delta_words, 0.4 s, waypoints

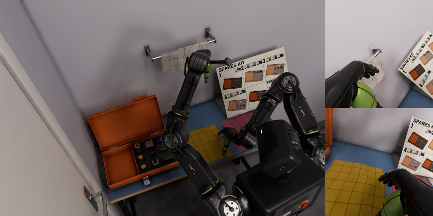R 138 1054 788, -34 94 7, 1 -7 100, 96, tips 16 -10 124, 21 102 126, 4 104 125, -13 103 122, -28 96 106. L 89 682 910, 6 94 33, -15 34 -93, 96, tips 15 10 124, 21 -103 125, 4 -104 125, -12 -105 122, -28 -103 103. Base. Camera 1152, -10 69 71, 99 15 0

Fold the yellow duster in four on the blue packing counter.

R down 7 away 12 ccw 4 tipright 2 close 42t500525501i500478500m500478500r500479500l500486503 L left 33 down 49 near 15 ccw 1 close 37t500479501i500521501m500521500r500521500l501515506 B500500500
